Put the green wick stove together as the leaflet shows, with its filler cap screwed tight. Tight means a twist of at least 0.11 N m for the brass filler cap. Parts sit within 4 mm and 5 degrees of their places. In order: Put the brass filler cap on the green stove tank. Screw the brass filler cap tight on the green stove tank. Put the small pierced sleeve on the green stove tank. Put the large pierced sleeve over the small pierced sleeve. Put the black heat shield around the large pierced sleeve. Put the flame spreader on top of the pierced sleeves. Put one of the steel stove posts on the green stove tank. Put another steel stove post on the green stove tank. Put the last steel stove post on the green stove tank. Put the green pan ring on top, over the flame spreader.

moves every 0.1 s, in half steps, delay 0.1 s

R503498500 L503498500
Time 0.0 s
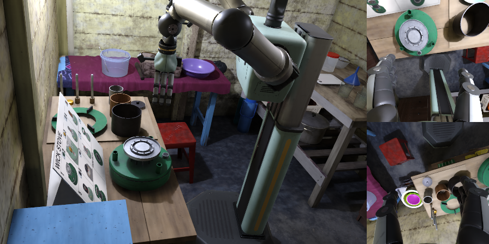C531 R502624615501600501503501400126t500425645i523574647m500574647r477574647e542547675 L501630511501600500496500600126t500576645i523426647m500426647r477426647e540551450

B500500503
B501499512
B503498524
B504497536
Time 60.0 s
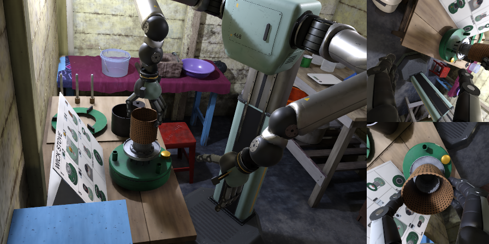C531 R488653495501600500596499473093t500443645i523549647m500553647r477549647e467550558 L545655426465584542446445564126t500576645i523426646m500426647r477426646e633557424

R502544503e501524489
R501530502e501522492
R500520503e501516494
R501516504e502512493
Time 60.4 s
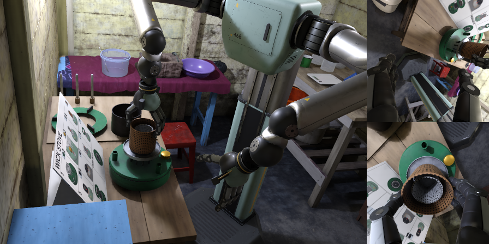C531 R489661494501600500596499473093t500443645i523549647m500553646r477549647e467554556 L545655426465584542446445564126t500576645i523426646m500426647r477426646e633557424

R500512503
R500510503
hold
hold
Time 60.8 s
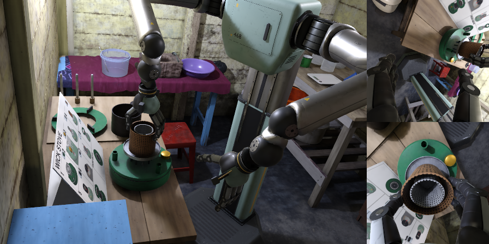C531 R489663494500600500596500473093t500443645i523549647m500553646r477549647e467555556 L545655426465584542446445564126t500576645i523426646m500426647r477426646e633557424

Rt500515501i500494500m500488500
hold
Rt500511501i500495500m500491500r500494500
Rt500504500i500498500m500497500r500498500
R501498504t500499500i500501500m500501500r500501500
R501496504
R500494503t500499500i500501500m500501500r500501500
R500490503i500501500m500501500r500501500
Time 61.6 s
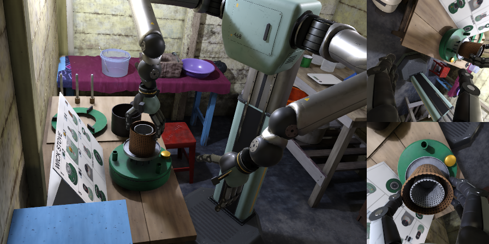C531 R489663494501600500596500473096t500441645i523550647m500555646r477550647e467555556 L545655426465584542446445564126t500576645i523426646m500426647r477426646e633557424

R500486503t500497500i500503500m500503500r500503500
R501482504t500494500i500509500m500506500r500509500
R499476506t500492500i500512500m500509500r500512500
R497458515t500491500i500513500m500511500r500513500
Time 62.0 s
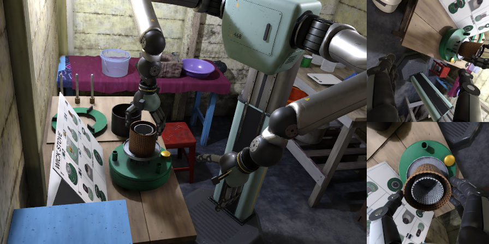C531 R488659495501600500596499473106t500436645i523557647m500560646r477557647e467553557 L545655426465584542446445564126t500576645i523426646m500426647r477426646e633557424

R491446530t500490500i500512500m500509501r500512500
R480458565t500493501i500512500m500511500
R470484598t500492499i500512498m500511497r500511498e474486584
R460506618t500490496i500511496m500512495r500512496e474496602
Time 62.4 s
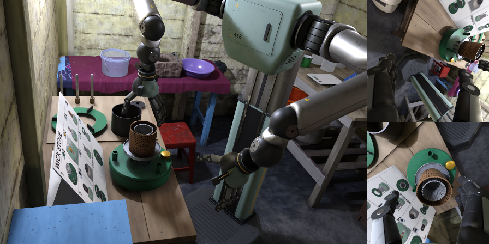C531 R484651507500600500596500473126t500427645i523573647m500574646r477570646e462548571 L545655426465583542446445564126t500576645i523426646m500426647r477426646e633557424

R457522626t500490496i500508496r500511496
R459532626501502502500t500493497m500505498
R461536622m500501500
R464540612
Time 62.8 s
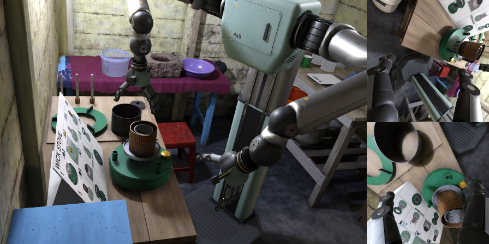C531 R475657534500600500596500472126t500418641i523580643m500582642r477580643e458551597 L545655426465584542446445564126t500576645i523426646m500426647r477426646e633557424

R466540603m500499500
R472538591e512538590
R477536577
R481532560
